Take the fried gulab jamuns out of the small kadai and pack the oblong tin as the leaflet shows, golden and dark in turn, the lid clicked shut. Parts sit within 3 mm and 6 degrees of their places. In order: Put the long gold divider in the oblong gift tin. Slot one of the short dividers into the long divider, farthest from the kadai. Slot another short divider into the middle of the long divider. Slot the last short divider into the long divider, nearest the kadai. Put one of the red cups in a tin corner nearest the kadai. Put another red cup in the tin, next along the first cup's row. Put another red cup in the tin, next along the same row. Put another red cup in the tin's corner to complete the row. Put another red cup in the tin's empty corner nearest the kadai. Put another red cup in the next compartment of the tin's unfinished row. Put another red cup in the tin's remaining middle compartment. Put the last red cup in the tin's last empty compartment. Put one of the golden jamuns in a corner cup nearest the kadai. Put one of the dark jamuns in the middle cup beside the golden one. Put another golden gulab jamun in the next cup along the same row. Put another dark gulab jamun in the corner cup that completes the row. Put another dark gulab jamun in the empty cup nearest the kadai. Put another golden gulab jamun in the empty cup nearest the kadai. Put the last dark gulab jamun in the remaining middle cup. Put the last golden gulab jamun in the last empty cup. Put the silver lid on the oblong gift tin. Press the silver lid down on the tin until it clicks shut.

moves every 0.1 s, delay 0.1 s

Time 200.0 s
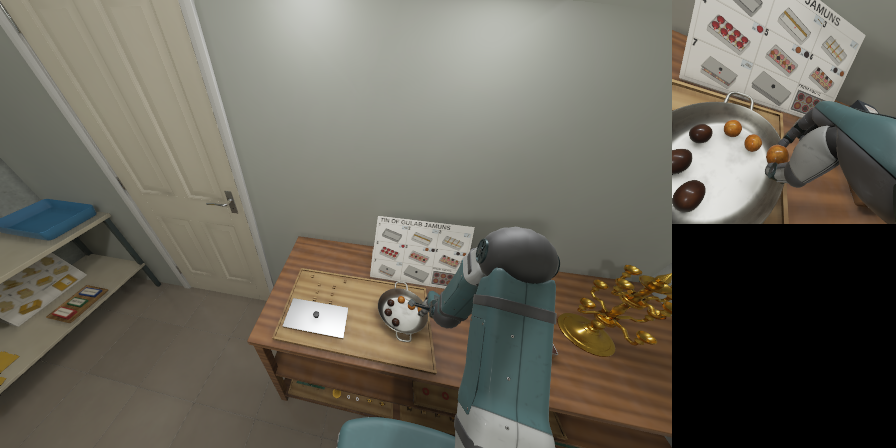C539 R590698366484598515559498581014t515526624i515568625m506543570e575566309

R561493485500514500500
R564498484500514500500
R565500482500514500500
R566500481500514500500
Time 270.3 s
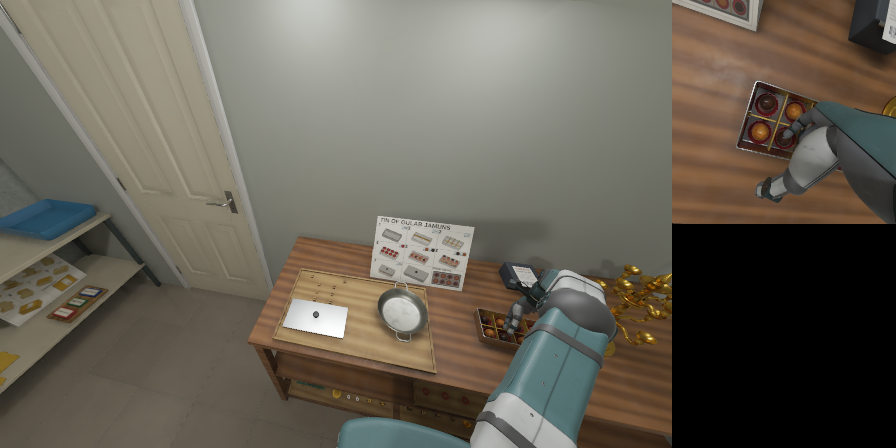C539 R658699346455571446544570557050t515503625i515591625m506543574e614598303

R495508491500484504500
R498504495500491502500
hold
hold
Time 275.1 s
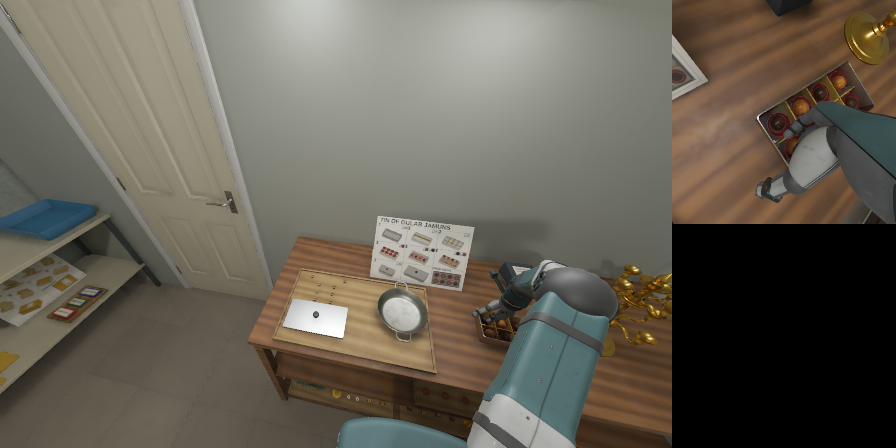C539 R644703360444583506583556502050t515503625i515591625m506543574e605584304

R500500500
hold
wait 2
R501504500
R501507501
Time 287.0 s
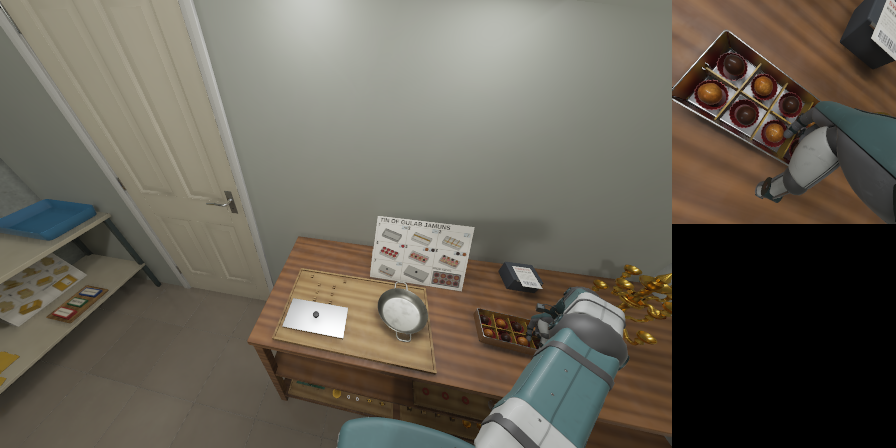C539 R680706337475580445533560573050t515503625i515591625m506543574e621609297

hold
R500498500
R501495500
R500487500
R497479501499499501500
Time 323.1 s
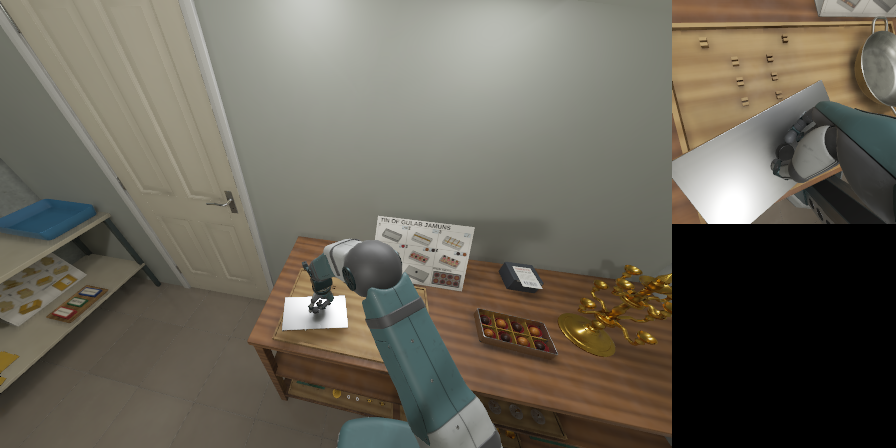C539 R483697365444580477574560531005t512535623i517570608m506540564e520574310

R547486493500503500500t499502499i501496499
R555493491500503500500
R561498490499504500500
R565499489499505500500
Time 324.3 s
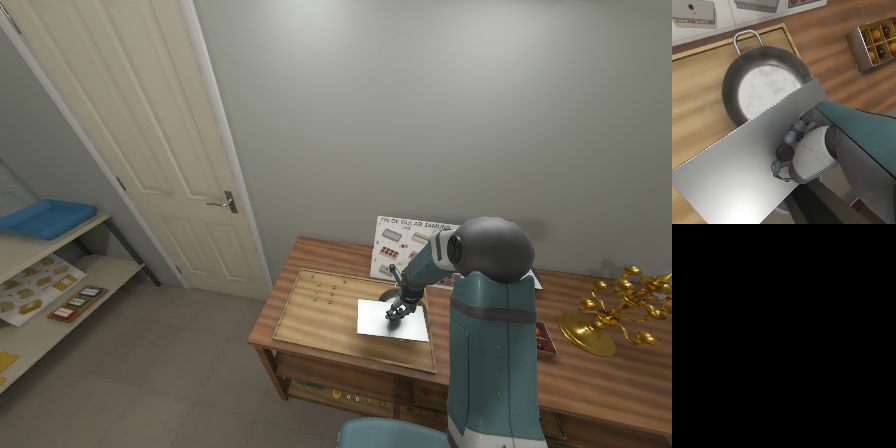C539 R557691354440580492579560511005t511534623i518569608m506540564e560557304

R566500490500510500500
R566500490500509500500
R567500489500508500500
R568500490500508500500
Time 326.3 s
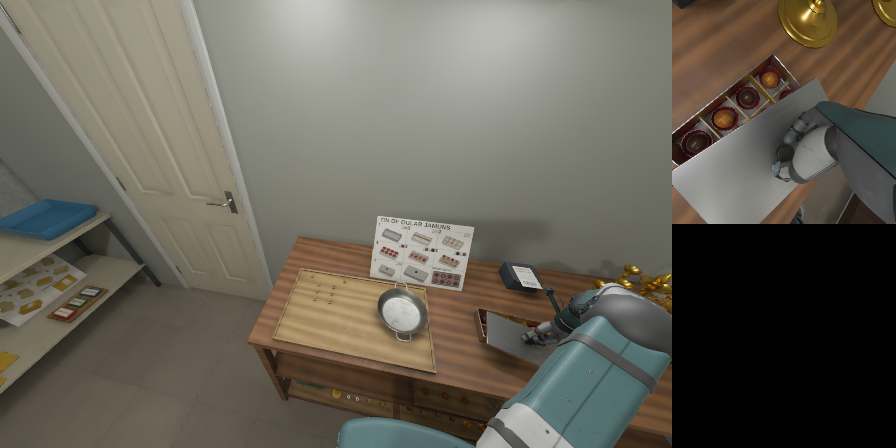C539 R668697337441580512578560484005t510534623i518569608m506540564e617585291

hold
hold
R504500513500496500500
R508501526500492500500
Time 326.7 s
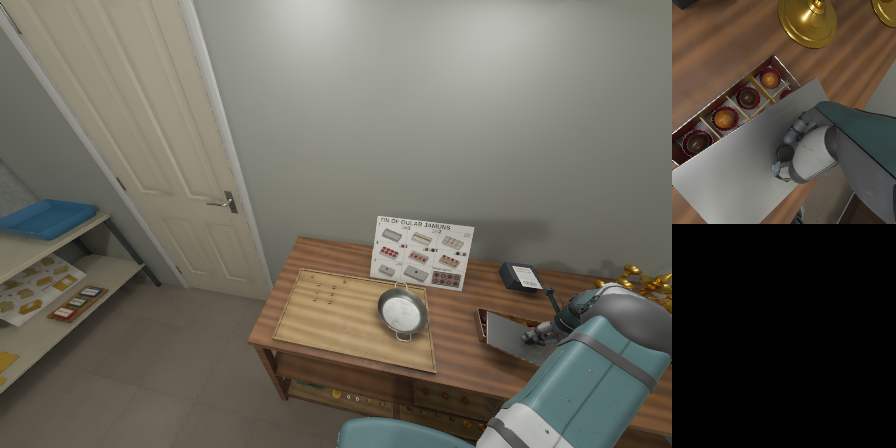C539 R668697337441580512578560485005t510534623i518569608m506540564e617585291

R509504534500490500500
R509505533500491500500
R506507525500493500500
R504510515500495500500
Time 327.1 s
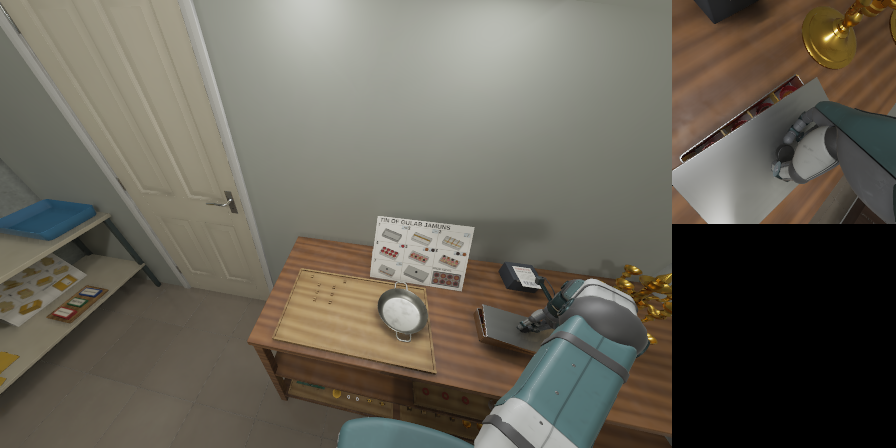C539 R671698349440580504580560494005t510534623i518569608m506540564e618597297

R502508507
hold
hold
hold
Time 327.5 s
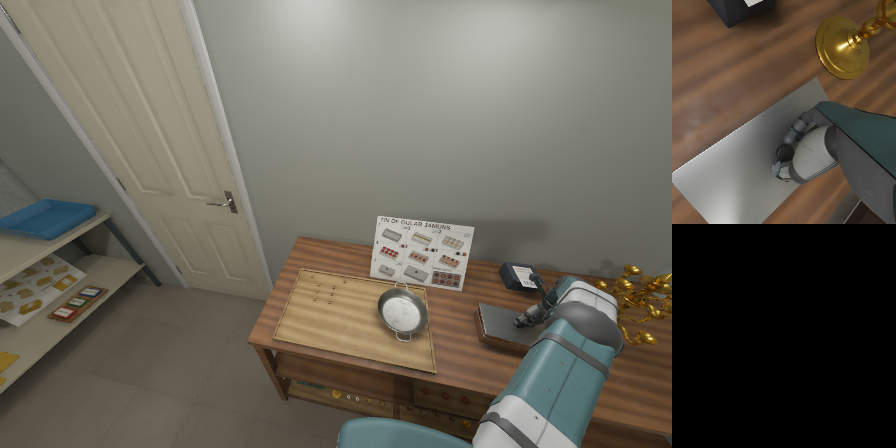C539 R673701353440580501580560498005t510534623i518569608m506540564e618604299

hold
hold
hold
hold
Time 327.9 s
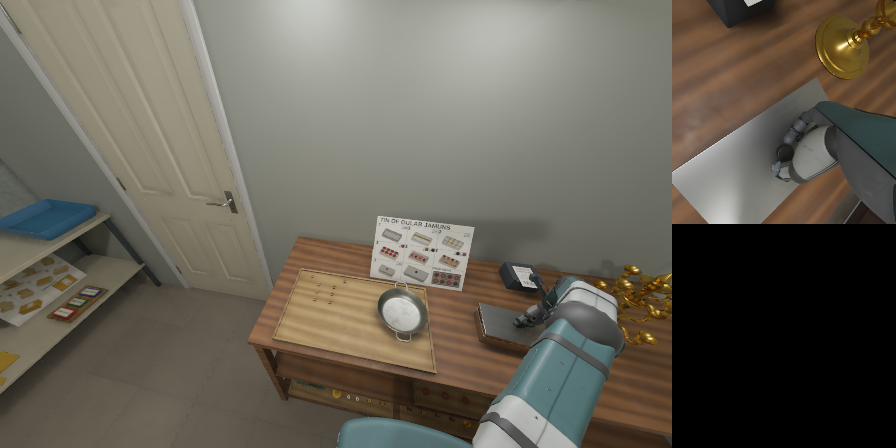C539 R673701353440580501580560498005t510534623i518569608m506540564e618604299

hold
R500504500
R500509500
R500512500
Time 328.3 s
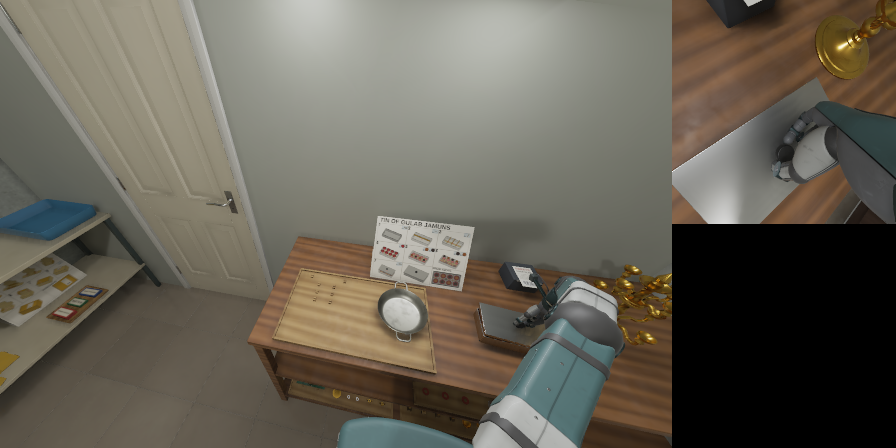C539 R673702353440580501580560498005t510534623i518569608m506540564e618605299

R500510500
R500505500500500500500
hold
Rt509502500
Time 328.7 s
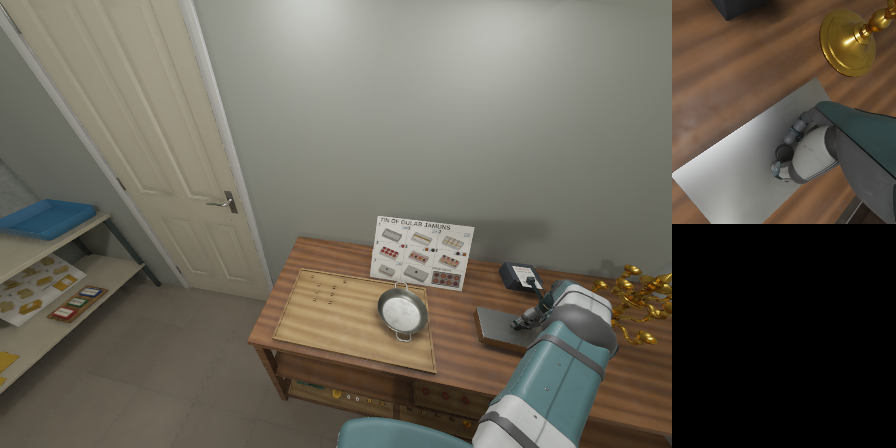C539 R673706353440580501580560498006t511533623i518568608m506540564e619608300

Rt512502500
Rt508485501
Rt506482501
R500500500t498484501
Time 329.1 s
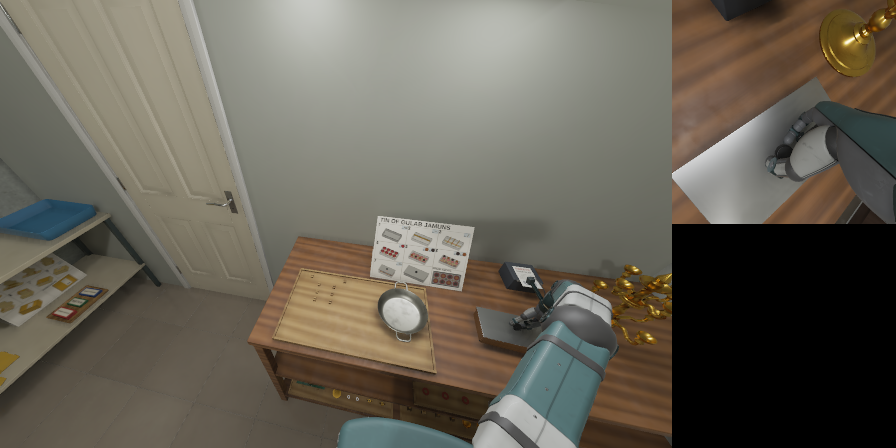C539 R673706353440580501580560498007t521532624i518568608m506540564e619608300

Rt494493500
hold
Rt495500499
Rt497500500
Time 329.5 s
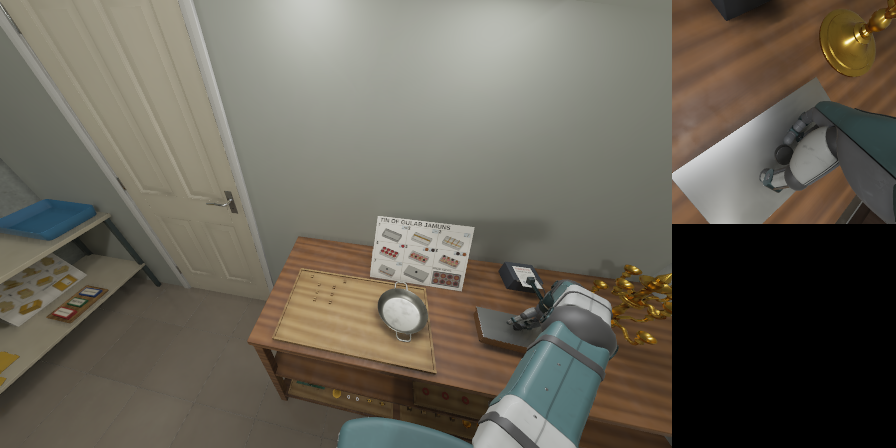C539 R673706353440580501580560498022t517517625i518567608m506540564e619608300

hold
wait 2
R502495499
R504491499
R503486499
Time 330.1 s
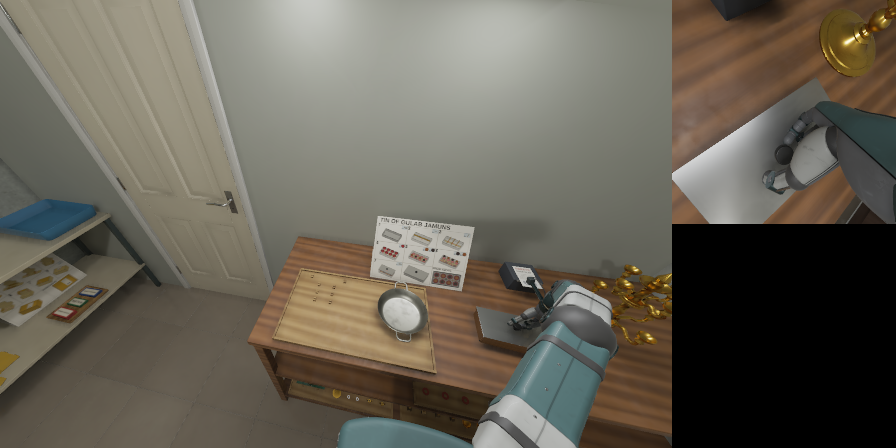C539 R673705353440580501580560498022t514517625i518567608m506540564e619608300

R498486499
R491489499
R486494498500499500500
R485497497
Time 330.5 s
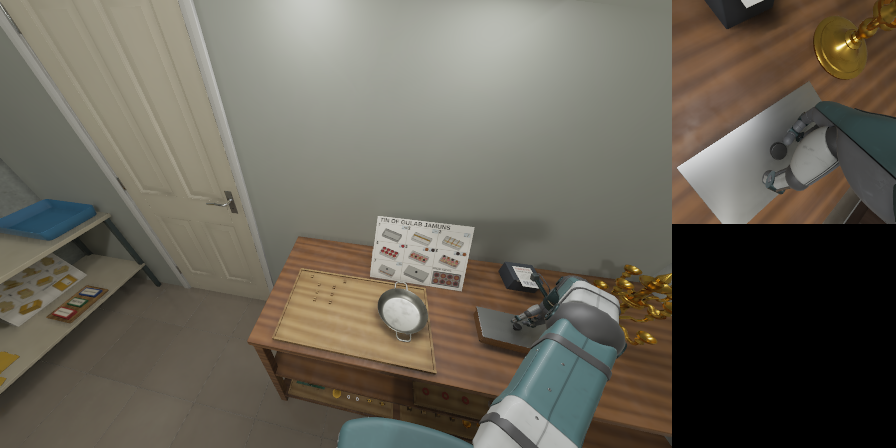C539 R672700353440580501580560498021t514517625i518566607m506540564e618603299

R486499497500499501500
R491500498
R497500499500499500500
R500500500
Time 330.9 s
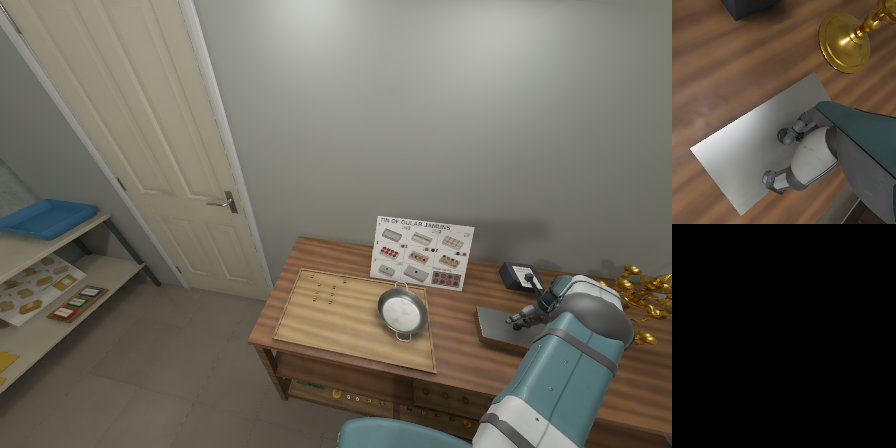C539 R667699352439580500580561499021t514517625i518566607m506540564e616596299

hold
R500501500
R500505500
R500509500
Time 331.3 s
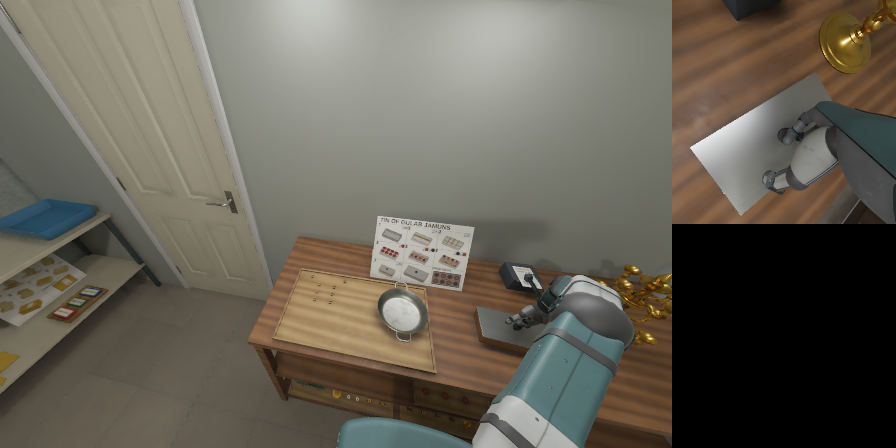C539 R667700352440580500580560499021t514517625i518566607m506540564e616596299

R499511500
R498513500
R498516500
R497517500
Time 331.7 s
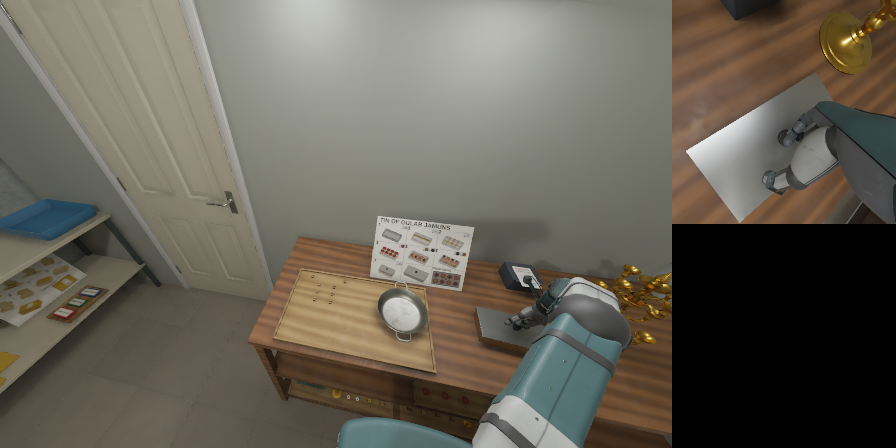C539 R668702353441581501581559500019t514516625i519561605m506540564e617598300

R495516500
R494514500
R493508500
R493502500
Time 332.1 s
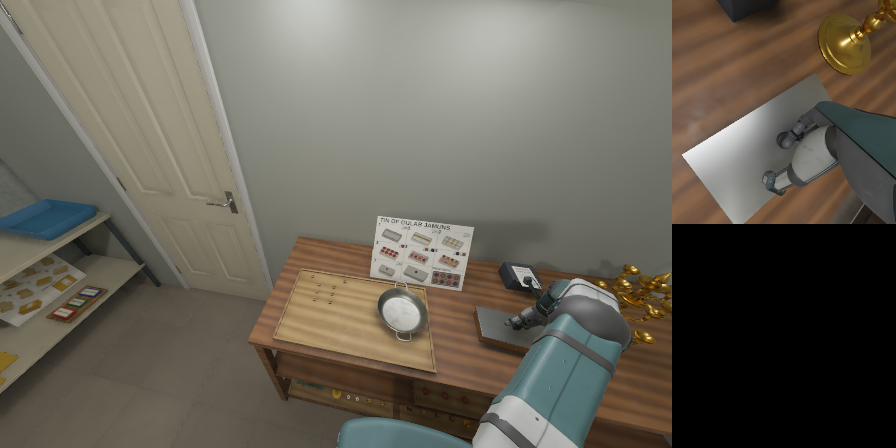C539 R669703353442581502581558500017t514517625i519557603m506540564e617598300

R494496500
R496492500
R498493500
hold
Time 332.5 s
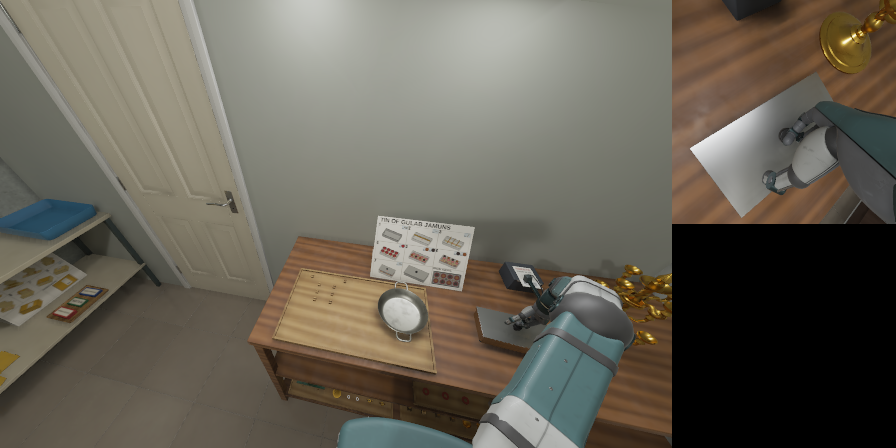C539 R667700352440580501580560500021t514517625i518565607m506540564e616596299

R500499499
hold
R500497499t501499498i497515506m501503510
R500484500t502487500i497524517
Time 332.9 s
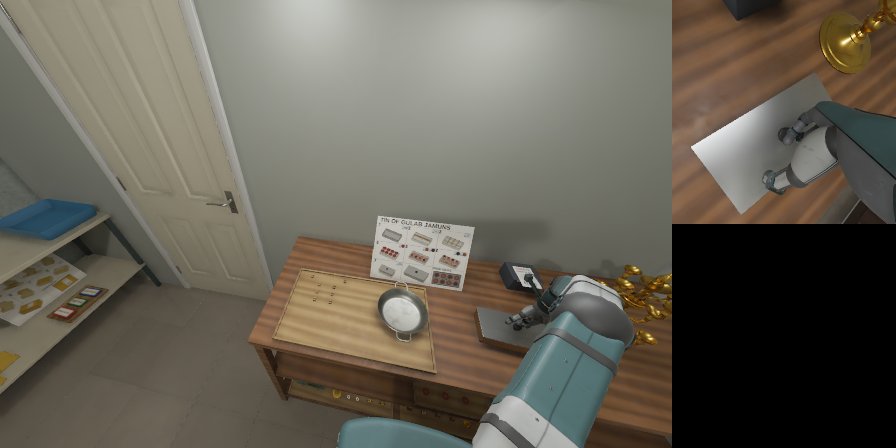C539 R667699352440580500580560499021t514517625i518566608m506540564e616596299

R499469499t501486500i497522516m500503508
R492457493i500512509
R483452484t500495500
R471457474
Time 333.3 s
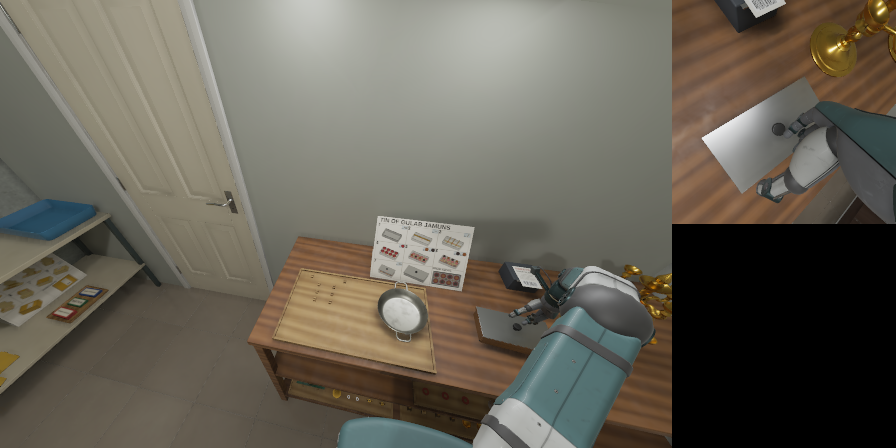C539 R664686350440580500580560499048t515504624i515591625m506543574e613587297

R463467467499501501500
R465477468499501501500
R473485474
R485492485
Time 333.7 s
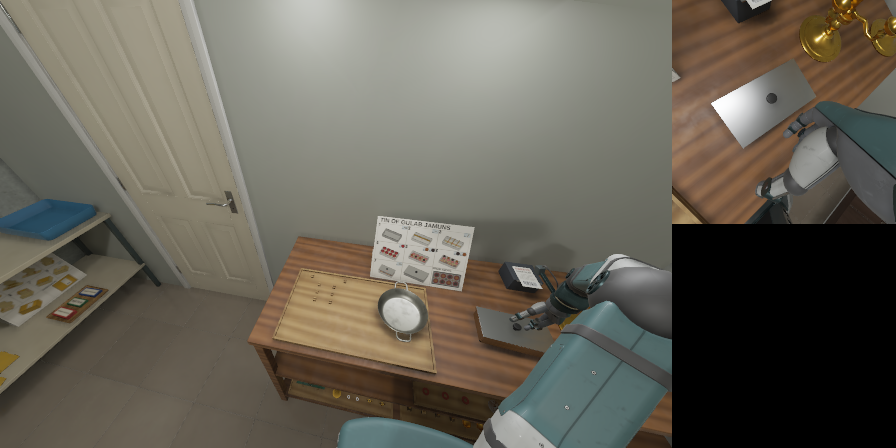C539 R651673337440580501580560499049t515503624i515591625m506543574e604565288

hold
R499500500
hold
hold
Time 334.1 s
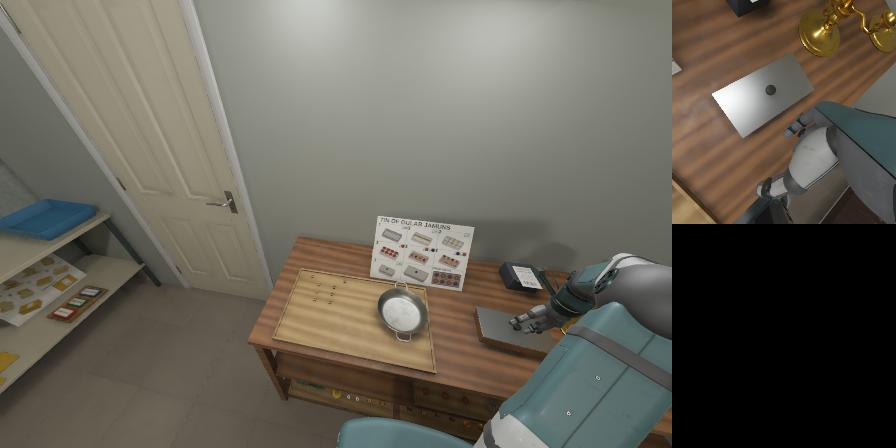C539 R648671335439579501579561498049t515503624i515591625m506543574e600561286

hold
hold
hold
hold
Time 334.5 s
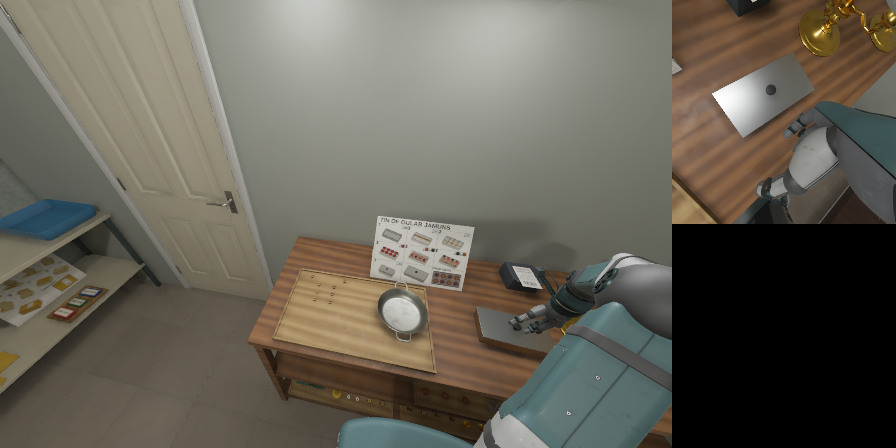C539 R648672335439579500579561498049t515503624i515591625m506543574e601561286

hold
hold
hold
hold
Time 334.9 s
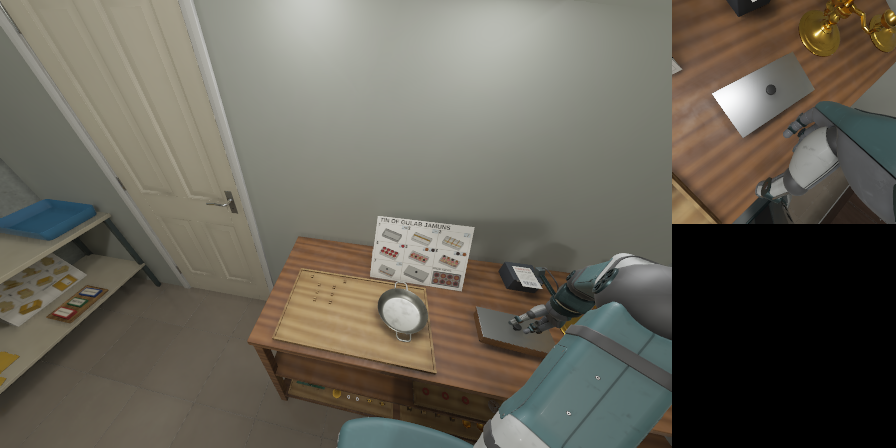C539 R648671335439579500579561498049t515503624i515591625m506543574e601561286

done
